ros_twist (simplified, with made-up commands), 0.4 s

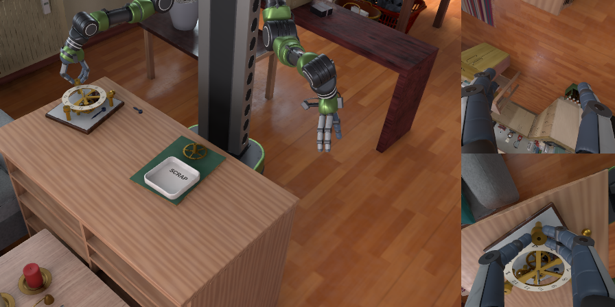R 478 -368 886, 0 0 -100, -86 51 0, 17, tips 0 -18 144, 12 15 146, -12 17 146. L 532 686 1057, 33 34 -88, -94 6 -33, 126, tips 0 75 145, 12 -74 147, -12 -74 147. Base. Camera 1766 919 2073, -68 -31 -67, -46 89 4

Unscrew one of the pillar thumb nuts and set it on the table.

right_twist: {linear: {x: -0.003, y: 0.001, z: -0.004}, angular: {x: -0.01, y: 0.00, z: -1.44}}
right_gripper: {position: 0.023}
right_thumb: {thumb_x: 0.000, thumb_y: -0.035, thumb_z: 0.009}
right_index: {index_x: 0.000, index_y: 0.027, index_z: 0.006}
right_middle: {middle_x: 0.000, middle_y: 0.031, middle_z: 0.006}
left_twist: {linear: {x: 0.000, y: 0.000, z: 0.000}, angular: {x: 0.00, y: 0.00, z: 0.00}}
left_gripper: {position: 0.126}
left_thumb: {thumb_x: 0.000, thumb_y: 0.000, thumb_z: 0.000}
left_index: {index_x: 0.000, index_y: 0.000, index_z: 0.000}
left_middle: {middle_x: 0.000, middle_y: 0.000, middle_z: 0.000}
cmd_vel: {linear: {x: 0.000, y: 0.000}, angular: {z: 0.000}}
